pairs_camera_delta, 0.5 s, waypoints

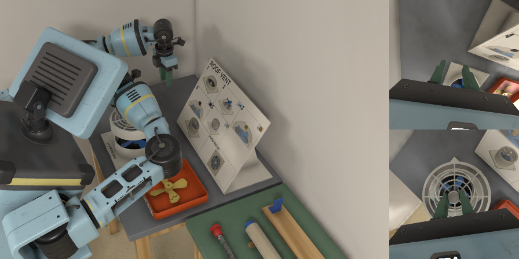R -214 -60 1526, 8 41 91, 98 11 -13, 27. L -110 -191 1679, 1 76 65, 52 55 -65, 40. Base. Camera 1118, -1 -76 -65

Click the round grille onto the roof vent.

R: position x=-5 y=+28 z=+47 rotation rx=+0.8 ry=-0.5 rz=-0.3 grip=-11 | L: position x=+0 y=+0 z=+0 | base forward=+0 left=+0 turn_left=+0.0
